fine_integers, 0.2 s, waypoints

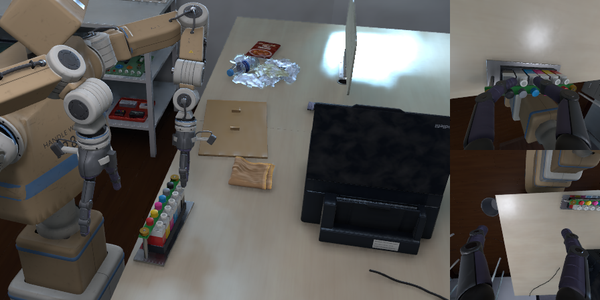R 280 -248 386, 0 0 -100, 0 100 0, 126, tips 0 -74 146, 0 74 147. L 305 190 146, 6 -31 -95, 19 -93 32, 27, tips 0 22 146, 0 -21 146. Base. Camera 727 -1037 1094, -20 81 -55, 97 25 2
27965,-24802,38572,14,-31397,-26,12610,0,-7442,14611,0,7368,14672,30537,19032,14619,28044,2843,437,2708,0,2225,14565,0,-2143,14649,0,0,0

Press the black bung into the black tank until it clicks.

27972,-24797,38567,11,-31393,-40,12610,0,-7436,14613,0,7360,14675,30845,19874,14650,27911,334,38,2710,0,2233,14564,0,-2131,14654,4,4,2
